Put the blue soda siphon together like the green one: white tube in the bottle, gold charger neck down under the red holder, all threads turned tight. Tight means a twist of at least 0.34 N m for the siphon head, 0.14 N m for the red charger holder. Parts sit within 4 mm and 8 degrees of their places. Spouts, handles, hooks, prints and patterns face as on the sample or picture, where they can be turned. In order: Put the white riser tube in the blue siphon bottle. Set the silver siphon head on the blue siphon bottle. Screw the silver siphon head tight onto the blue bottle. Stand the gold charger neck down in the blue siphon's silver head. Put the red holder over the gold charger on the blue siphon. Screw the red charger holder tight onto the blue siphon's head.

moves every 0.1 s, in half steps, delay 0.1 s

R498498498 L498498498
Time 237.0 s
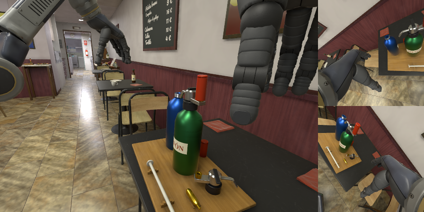C518 R524507283500600500565500576096t515488623i521606624m504606625r487607622l472604602e520500200 L463505385500600500435500424096t515512623i521394624m504394625r487393622l472396602e412513330

R498482498
R498458498
R498438500e550446520
R498426500e561414512
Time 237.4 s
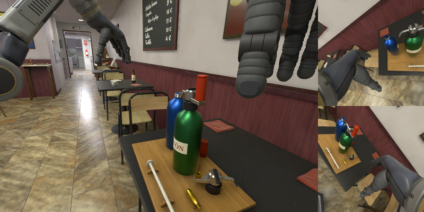C518 R524501283500600500565500576096t515488623i521606624m504606625r487607622l472604602e523498202 L463505384500600500435500424096t515512623i521394624m504394625r487393622l472396602e412513330

R498432498e551408503
R496446499e536424496
R496468499e520452497
R498486498
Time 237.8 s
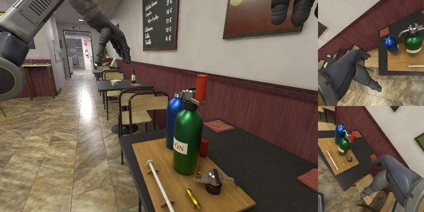C518 R524488283500600500565500576096t515488623i521606624m504606625r487607622l472604602e534480203 L463505384500600500435500424096t515512623i521394624m504394625r487393622l472396602e412513330

hold
hold
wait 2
R496500499
hold
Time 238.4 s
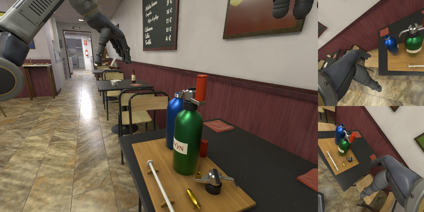C518 R524487283500600500565500576096t515488623i521606624m504606625r487607622l472604602e535477202 L463505385500600500435500424096t515512623i521394624m504394625r487393622l472396602e412513330

R496498499
hold
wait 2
B503502500
B510507500
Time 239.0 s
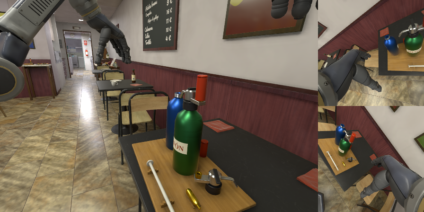C518 R524487283500600500565500576096t515488623i521606624m504606625r487607622l472604602e535477202 L463505384500600500435500424096t515512623i521394624m504394625r487393622l472396602e412513330

B521513500
B531519501
B539525501
B544529501
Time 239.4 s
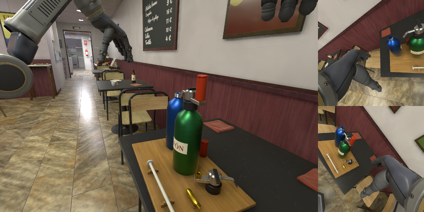C518 R525487291500600501565500576096t515488623i521606624m504606625r487607622l472604602e537477213 L464504393500600501435500424096t515512623i521394624m504394625r487393622l472396602e414513339

B548531500
B550532500
B549532501
B546530501
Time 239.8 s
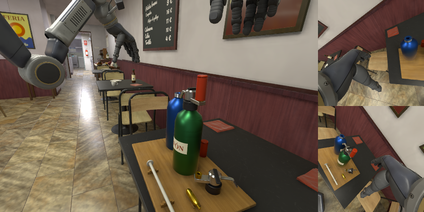C518 R528487318500600500565500576096t515488623i521606624m504606625r487607622l472604602e540477238 L468505420500600500435500424096t515512623i521394624m504394625r487393622l472396602e417513364

B542527501
B535522500
B527517500
B517511500
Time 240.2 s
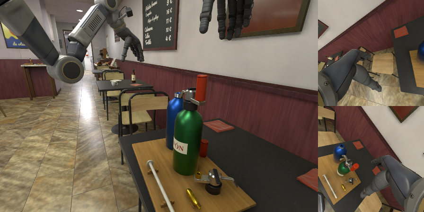C518 R531487341500600500565501576096t515488623i521606624m504606625r487607622l472604602e543477260 L470505443500600500435500424096t515512623i521394624m504394625r487393622l472396602e419513387

B507505500
hold
R498498490 L499496492
hold
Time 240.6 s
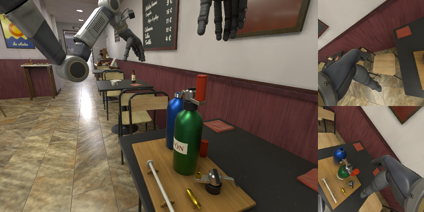C518 R531487346500600500565500576096t515488623i521606624m504606625r487607622l472604602e544477265 L470505447500600500435500424096t515512623i521394624m504394625r487393622l472396602e420513392

hold
hold
hold
hold
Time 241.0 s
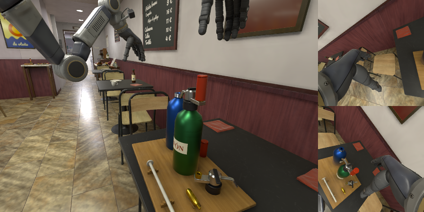C518 R532487345500600500565500576096t515488623i521606624m504606625r487607622l472604602e544477265 L471505447500600500435500424096t515512623i521394624m504394625r487393622l472396602e420513392

hold
hold
hold
Ri499500500m500495500r500499500
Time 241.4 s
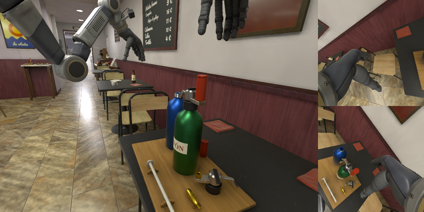C518 R531487345500600500565500576096t515488623i521606624m504606625r487607622l472604602e544477265 L471505447500600500435500424096t515512623i521394624m504394625r487393622l472396602e420513392

Ri497500500m500471496r500482501l500495503
Ri495500500m501447477r501452490l503467506
Rm502448460r502438461l507440489
Ri497500500m502470456r502457450l507444460
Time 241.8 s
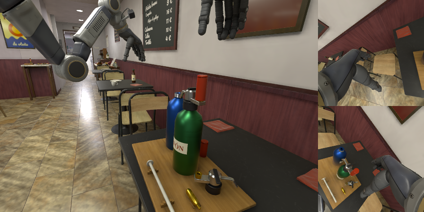C518 R532487345500600500565500576087t515488623i518605624m504574619r488583622l473593607e544477265 L471505447500600500435500424096t515512623i521394624m504394625r487393622l472396602e420513392

Rl502472455
Rm500499489r501498481
Rm500499497l500502491
Rr500500495l501500496
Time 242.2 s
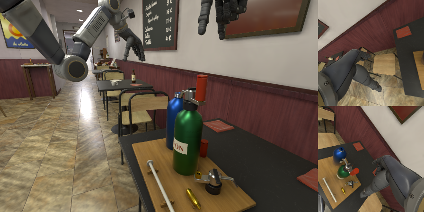C518 R532487345500600500565500576072t515488623i515605624m506544576r490540571l478539564e544477265 L471505447500600500435500424096t515512623i521394624m504394625r487393622l472396602e420513392

Lt500503499i500496498m500499499
Lt499510495i500489494m500492496r500496498l500498499
Lt499517490i500483489m500488492r500492495l499493495
Lt501519487i500479485m500481487r500483489l499487490
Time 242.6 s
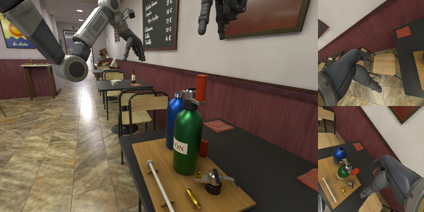C518 R532487345500600500565500576072t515488623i515605624m506543575r490540566l479539560e544477265 L471505447500600500435500424096t515516622i521392623m504392624r487392621l472395602e420513392

Lt502514489m500487490r500481486l499486488
Lt500508493i500491492m500490493r500487490l498486486
Lt501504496m500494495r500493494
Lt498501498r500497497
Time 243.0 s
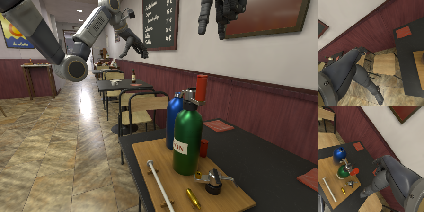C518 R532487345500600500565500576072t515488623i515605624m506543575r490540566l479539560e544477265 L471505447500600500435500424096t516535608i521372609m504373611r487372607l470380589e420513392

R496500501t500503501i500492502 L500500498t500497502i500505504m500504503r500504503l502504504
R486512511497502496500t500511501i500484501e510482510 L507512493495500493500t500490509i500514511m500512510r500512510l502511511
R473528521495506493500t500511501i500485501e519460525 L516526485487502486500t500488509m500512509l502511510
R459542532492508491500t500513500i500489500e526436546 L524538477482504479500t500489507i500512508m500511508r500511508l500505505
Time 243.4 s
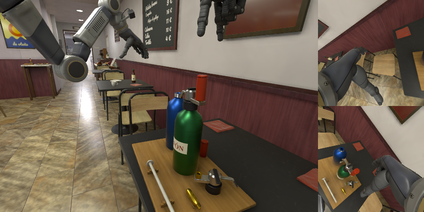C518 R531488346501600499565500576063t515492624i515596626m506543575r490540566l479539560e545476266 L472506446502600498435500424096t515533610i521376612m504375613r487375610l472383592e420513391

R446554538490510490500t500511500i500488500e531420574 L530548472477504474500t500493504m500505504l500502502
R439562535490510488500t500512500i500488500e524428601 L534554472475504472500t500496503i500503502m500504503
R438564531490510488500t500513500i500489500e511434622 L535554469475504472500t500497502m500501500
R438566527488508490500t500511500i500490500e495438633 L535554468475504472500i500505502m500504501e484520464
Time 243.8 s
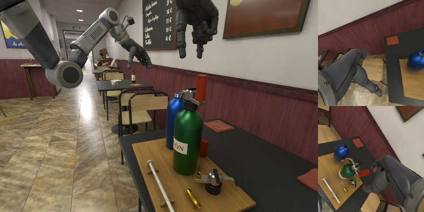C518 R520500353509599491570500571039t515508624i515580626m506543575r490540566l479539560e550460282 L479516440520596482433500426096t515521618i521387620m504385621r487386617l472389598e417518384

R437566523488508492500t500510500i500495500e479448636 L537552467475506472500t500506496i500501500m500501500
R440568519490508492500t500509500i500496500e466470630 L537552467475506472500t500500499m500499500
R442572514492506491500t501507499i501489498m500500499r500500499l500500499e454490622 L537554467475504474500t500498501i500497499m500499500
R447574513493504493500t500501500i500498500m500501500r500501500e449514604 L537554467475504474500t502497502
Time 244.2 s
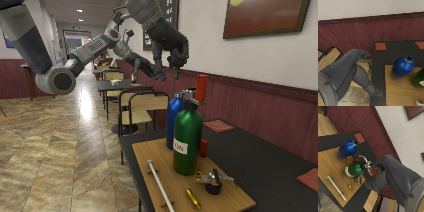C518 R508515359515597482575500567022t515521624i515571626m506543574r490540566l479539560e546450312 L489528433538585462430500429096t515523617i521389621m504387621r487386618l472389598e414522376

R453578512493506493500t500506499i500494499e452544584 L537554467473506474500e493504485
R461582511491506493500t499500501i499504501r500500501e453560567 L537554467473506474500t500499500e498502488
R471586509491508493500e456564550 L537554469473504474500
R479588508493510493500t500498500e460562537 L537554469473504474500
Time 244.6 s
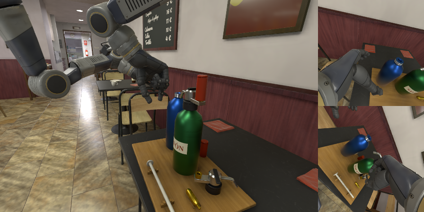C518 R498533361521595475577500563014t515526624i516565625m506544574r490541566l478539559e535458332 L498540425551566445427500432096t517519619i521387620m504387621r487386618l472389598e412524372

R485590509493512493500e457560532 L535554469474504476500
R491592508491514495500m500499500e457560524 L535552469474504476500t499501500
R497590507491518493500e460562515 L534550472474504476500
R499590506491520493500e457560511 L533546470474504476500
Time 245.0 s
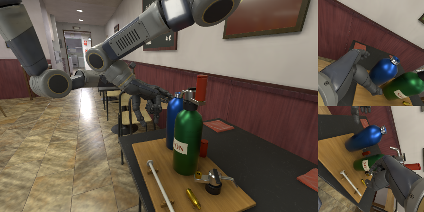C518 R494553363522591466583500556017t515524624i515569626m506544575r490540566l478539559e525472339 L507551418559542431424500435096t516519619i521387620m504387621r487386618l472389598e415523372

R499590504489520494500e453558510 L531538470476504480500
R500580502489520494500e453554508 L529522467486502488500
R500568502491518495500e459552499 L524506465495500497500
R500554500495514497500e466542494 L514500475
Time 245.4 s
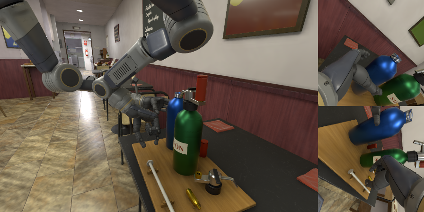C518 R494573364521587455591500542017t515524624i515569626m506543575r490540566l478539559e514485342 L514558412562521424422501437096t515520619i521387620m504387621r487386618l472389598e421520376

R500538498498510498500 L504498489
R500520500
R500506500
R500500500500500500500
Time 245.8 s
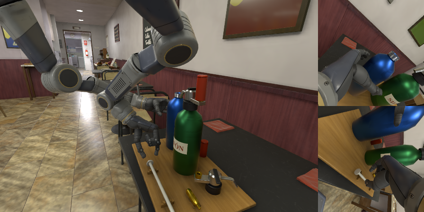C518 R494582364519585450594500535017t515524624i515569626m506543575r490540566l478539559e508492341 L516559409562521424423501437096t515520619i521387620m504387621r487386618l472389598e421520375

hold
R500498498
hold
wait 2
R502498500 L497498496
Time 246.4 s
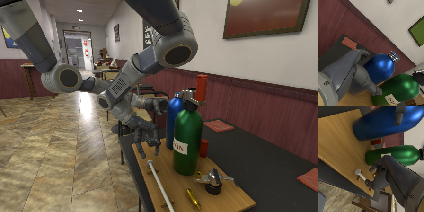C518 R494582364519585450594500535017t515524624i515569626m506543575r490540566l478539559e508492341 L516559409562521424423500437096t515520619i521387620m504387621r487386618l472389598e421520375

hold
R500498498
hold
hold
R500518498 L500498498
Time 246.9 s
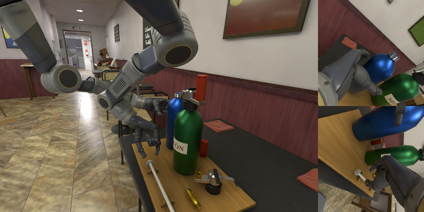C518 R495582364519585450594500535017t515524624i515569626m506543575r490540566l478539559e508492341 L516558409562521424423500437096t515520619i521387620m504387621r487386618l472389598e421520374

R500538498
R500544498
R500540498t500503501i500495500
R498530498t500504501i500494500
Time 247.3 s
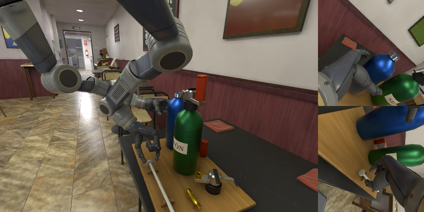C518 R495589364519585450594500535017t515524624i515569626m506543575r490540566l478539559e505495340 L516558409562521424423500437096t515520619i521387620m504387621r487386618l472389598e421520374

R500520498t500505500i500493500
R500510498t500506500i501493500
Rt500506500i501493500
Rt500505500i501493500
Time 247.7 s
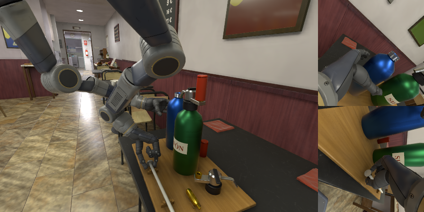C518 R495594364519585450594500535008t515529625i515561626m506543574r490540566l478539559e502498340 L516558409562521424423500437096t515520619i521387620m504387621r487386618l472389598e421520374

Rt500506500i501493500
Rt500506499i500498499
Rt500504499i501493498
Rt501510496i502487495m500500498r500500497l500500498
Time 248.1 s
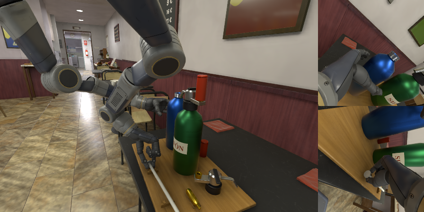C518 R495594365519585450594500535001t515534625i516556627m506543574r490540566l478539559e502498340 L516558409562521424423500437096t515520619i521387620m504387621r487386618l472389598e421520374

Rt501510496i502486495m500500497l501500497
Rt501508497i502489496m500500497r500500497
Rm500500497r500500497l501501497
R498494498i501491497m500500497r500500497
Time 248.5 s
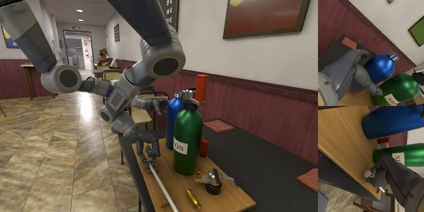C518 R495594365519585450594500535000t515535624i516555626m506543572r490540564l479539557e502498340 L516558409562521424423500437096t515520619i521387620m504387621r487386618l472389598e421520374

R498472498502498502500i501491497m500500497r500500497l500501498e523480504
R500444498509496503500t501509498m500500497r500500497l500500498e547464504
R497422496517492507500t501510497i502490496m500500497l500500498e568452494
R493406497524486512500m500500497r500501497l500501498e577444487
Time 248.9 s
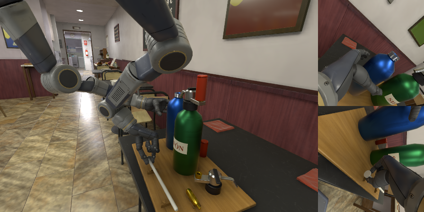C518 R495588365518587453593500536000t515535624i516555626m506543568r490540560l479540554e507494340 L516558409562521424423500437096t515520619i521387620m504387621r487386618l472389598e421521374

R490400500529484513500t502512497i502488496m500500497e574440483
R486402502531486513500t502513496i502486495l500501499e564442481
R483402505529486515500t502515495i503484494m500501498r500501499l500501499e555444478
R481402507529486517500t502517494i503482493e548446475
